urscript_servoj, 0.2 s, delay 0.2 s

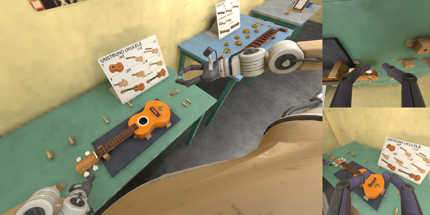R joints 6 95 -30 128 -7 4 166, 399 -294 329, 63 62 -47, 70 -71 0, 27, tips 0 -22 146, 0 21 146. L joints 35 34 -90 115 -54 -88 64, 294 221 49, 55 14 -82, -24 97 1, 27, tips 0 22 146, 0 -22 146. Torso joints 678. Base. Head -28 54. Camera 78 -36 685, 51 -28 -81, -47 -88 0
servoj([0.1073, 1.6581, -0.5195, 2.2402, -0.1297, 0.0659, 2.8999]) # right
rq_move(201) # right
set_thumb([0.000, -0.022, 0.146]) # right
set_index([0.000, 0.021, 0.146]) # right
servoj([0.6193, 0.6001, -1.5640, 2.0052, -0.9339, -1.5297, 1.1191]) # left
rq_move(200) # left
set_thumb([0.000, 0.022, 0.146]) # left
set_index([0.000, -0.022, 0.146]) # left
set_torso([0.678])
set_base([0.000, 0.000, 0.0000])
set_head([-0.4908, 0.9453])

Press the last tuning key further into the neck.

servoj([0.1073, 1.6591, -0.5203, 2.2411, -0.1281, 0.0655, 2.8999]) # right
set_index([0.000, 0.022, 0.146]) # right
servoj([0.4699, 0.6280, -1.3681, 2.0869, -0.9116, -1.6001, 0.9464]) # left
rq_move(198) # left
set_thumb([0.000, 0.021, 0.146]) # left
set_index([0.000, -0.022, 0.147]) # left
